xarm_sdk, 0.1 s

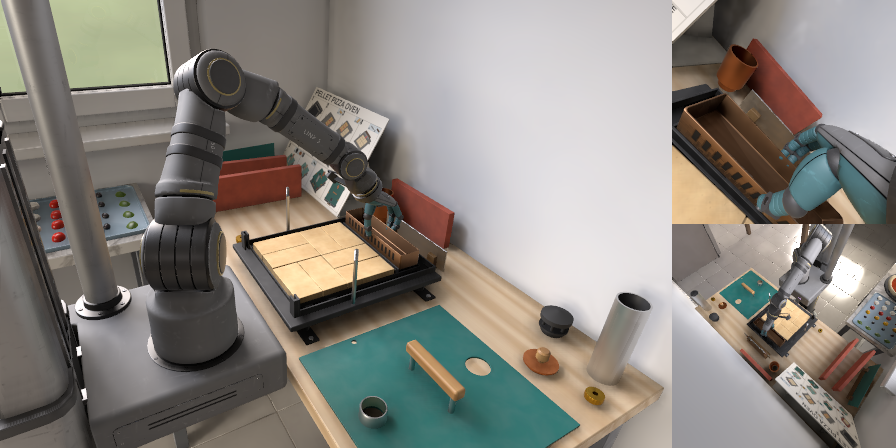R 523 152 85, -1 0 -100, 100 -1 -1, 45, tips 12 10 105, 17 68 105, 3 68 105. Base. Camera -42 -589 601, 45 75 -48, 87 -50 4
arm.set_servo_cartesian([522.8, 152.1, 85.1, -179.5, 0.2, 89.7])
arm.set_gripper_position(478)
arm.move_thumb(12.2, 10.2, 104.6)
arm.move_index(16.9, 67.9, 105.0)
arm.move_middle(3.2, 68.4, 105.2)
base.move(0.0, 0.0, 0.0)

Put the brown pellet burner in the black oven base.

arm.set_servo_cartesian([522.6, 152.0, 80.6, -179.5, 0.2, 89.7])
arm.set_gripper_position(321)
arm.move_thumb(13.2, 34.4, 99.6)
arm.move_index(16.7, 52.3, 102.2)
arm.move_middle(3.5, 58.7, 103.2)
base.move(0.0, 0.1, 0.0)
